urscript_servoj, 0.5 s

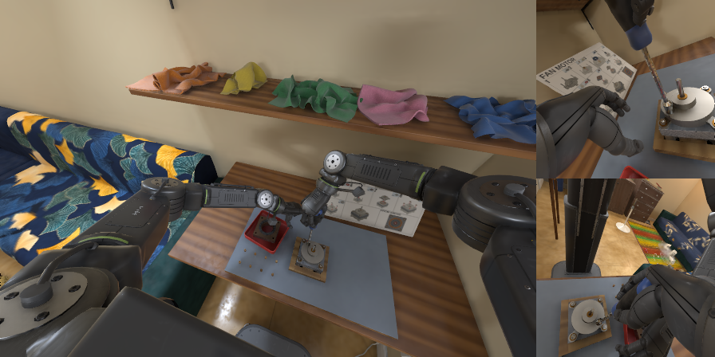R joints 90 12 -113 70 133 -76 -89, 463 -15 249, -7 -19 -98, -74 66 -8, 16, tips 11 23 104, 20 48 105, 3 56 105, -9 36 47, -18 35 43. L joints 60 35 -95 81 110 -19 -33, 517 37 127, -8 -32 -94, -58 78 -22, 49, tips 13 -8 104, 20 -70 106, 5 -70 105, -8 -34 55, -18 -33 50. Torso joints 843. Base. Camera 132 28 754, 66 23 -71, 33 -94 0
servoj([1.5733, 0.2067, -1.9763, 1.2160, 2.3243, -1.3335, -1.5520]) # right
rq_move(204) # right
set_thumb([0.011, 0.023, 0.104]) # right
set_index([0.020, 0.048, 0.105]) # right
set_middle([0.003, 0.056, 0.105]) # right
set_ring([-0.009, 0.036, 0.047]) # right
set_little([-0.018, 0.035, 0.043]) # right
servoj([1.0414, 0.6116, -1.6579, 1.4082, 1.9154, -0.3326, -0.5755]) # left
rq_move(100) # left
set_thumb([0.013, -0.008, 0.104]) # left
set_index([0.020, -0.070, 0.106]) # left
set_middle([0.005, -0.070, 0.105]) # left
set_ring([-0.008, -0.034, 0.055]) # left
set_little([-0.018, -0.033, 0.050]) # left
set_torso([0.843])
set_base([0.000, 0.000, 0.0000])

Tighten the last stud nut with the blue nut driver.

servoj([1.5769, 0.2248, -1.9766, 1.2442, 2.3197, -1.3263, -1.5446]) # right
rq_move(252) # right
set_thumb([0.011, 0.045, 0.096]) # right
set_index([0.019, 0.045, 0.104]) # right
set_middle([0.004, 0.038, 0.097]) # right
set_ring([-0.008, 0.036, 0.047]) # right
rq_move(98) # left
set_thumb([0.013, -0.009, 0.105]) # left
set_base([0.000, 0.000, 0.0002])
